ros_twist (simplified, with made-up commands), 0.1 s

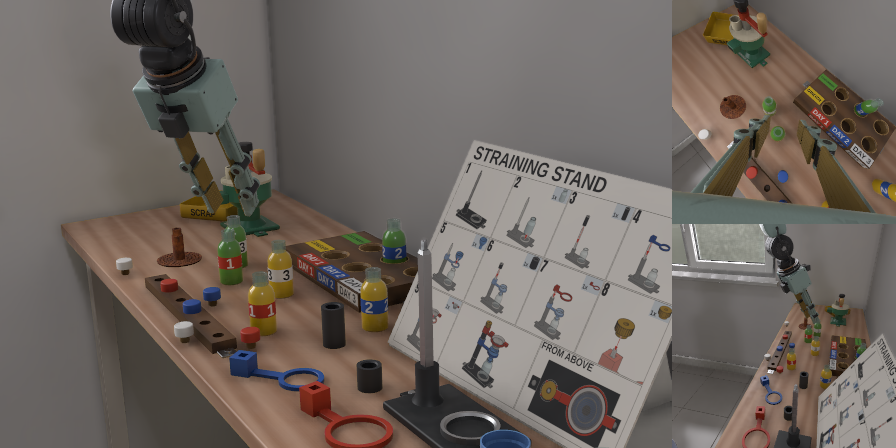R 741 573 146, 37 28 -89, 62 -78 1, 55. Base. Camera 230 -920 554, 40 87 -28, 90 -43 -5

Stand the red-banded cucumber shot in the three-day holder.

twist: {linear: {x: -0.016, y: 0.013, z: -0.019}, angular: {x: 0.00, y: 0.00, z: 0.00}}
gripper: {position: 0.055}
cmd_vel: {linear: {x: 0.000, y: 0.000}, angular: {z: 0.00}}
